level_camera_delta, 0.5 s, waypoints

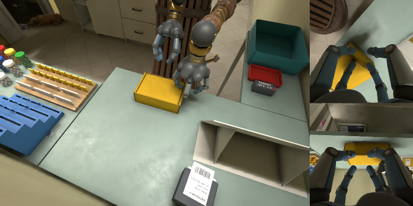R 55 529 650, -19 82 -54, 48 -40 -78, 53, tips 0 -37 178, 36 0 179, 0 36 179, -37 0 179. L 162 573 486, -1 100 0, 94 1 -34, 52, tips 0 37 179, 36 0 179, 4 -34 178, -36 0 179. Base. Camera 1463, 1 82 58, 100 -1 0

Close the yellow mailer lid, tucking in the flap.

R496497495499498500499i500500500m499501500r499500500 L500500499499499500504t500497500i497500500m491498502r503500500 B500500500
